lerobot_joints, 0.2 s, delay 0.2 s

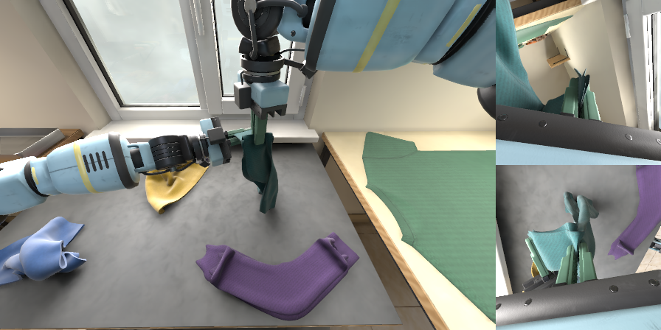R joints 151 11 -97 76 -66 94 132, 550 -22 406, 2 0 -100, -93 -38 -2, 6. L joints 120 38 -94 98 -142 -10 -167, 622 -8 368, 38 -92 0, 77 32 54, 4. Torso joints 257. Base. Head 0 43. Camera 242 0 609, 73 0 -68, 0 -100 0
{"right_j1.pos": 151.5, "right_j2.pos": 11.2, "right_j3.pos": -96.8, "right_j4.pos": 76.5, "right_j5.pos": -66.3, "right_j6.pos": 93.8, "right_j7.pos": 132.5, "right_grip.pos": 5, "left_j1.pos": 119.7, "left_j2.pos": 38.4, "left_j3.pos": -93.6, "left_j4.pos": 98.4, "left_j5.pos": -142.2, "left_j6.pos": -9.7, "left_j7.pos": -167.4, "left_grip.pos": 4, "t1.pos": 256.5, "forward.pos": 0.0, "left.pos": 0.0, "turn_left.pos": 0.0, "pan.pos": -0.1, "tilt.pos": 43.0}

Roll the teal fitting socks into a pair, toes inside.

{"right_j1.pos": 151.5, "right_j2.pos": 10.9, "right_j3.pos": -96.6, "right_j4.pos": 76.3, "right_j5.pos": -65.6, "right_j6.pos": 94.6, "right_j7.pos": 132.6, "right_grip.pos": 27, "left_j1.pos": 119.8, "left_j2.pos": 38.4, "left_j3.pos": -93.7, "left_j4.pos": 98.1, "left_j5.pos": -142.1, "left_j6.pos": -9.7, "left_j7.pos": -167.2, "left_grip.pos": 0, "t1.pos": 256.6, "forward.pos": -0.1, "left.pos": 0.0, "turn_left.pos": 0.0, "pan.pos": 0.0, "tilt.pos": 43.0}
